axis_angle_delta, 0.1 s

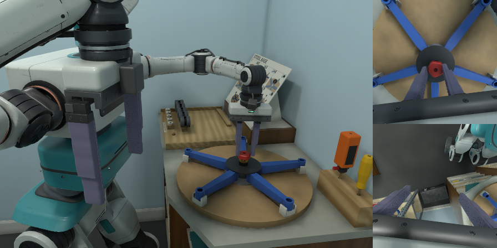R 300 -330 1123, 0 0 -100, 0 100 0, 128. L 496 187 899, -1 -1 -100, -98 -19 1, 39. Base. Camera 481 -666 1350, -20 90 -39, 98 22 0

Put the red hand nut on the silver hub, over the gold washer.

right position: 0.0 0.0 0.0
left position: -0.1 -0.1 -0.5; rotation: 0.13 0.32 -0.94 0.3; gripper: 0.0
